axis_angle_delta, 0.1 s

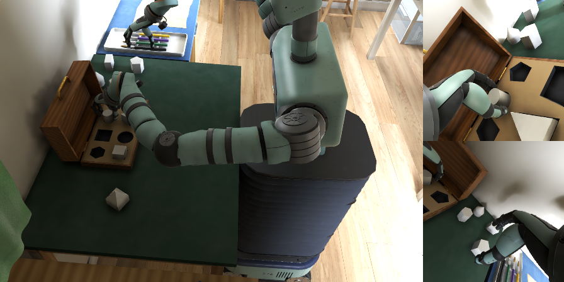R 571 -289 967, 0 0 -100, 100 0 0, 70, tips 13 -2 104, 17 81 105, 4 80 105. L 648 -38 857, 0 0 -100, -93 36 0, 42, tips 13 -12 105, 18 -66 105, 3 -67 105. Base. Camera 299 790 1728, -1 -65 -76, -100 -5 5

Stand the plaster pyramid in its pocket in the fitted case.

right position: 0.0 0.0 0.0; rotation: -1.00 0.05 -0.03 0.1; gripper: 7.0; thumb: 0.0 0.1 0.0; index: 0.0 0.0 0.0; middle: 0.0 0.0 0.0
left position: 0.1 0.0 0.6; gripper: 4.8; thumb: 0.0 0.5 0.0; index: 0.0 -0.5 0.0; middle: 0.0 -0.5 0.0
base: 0.0 0.0 0.0
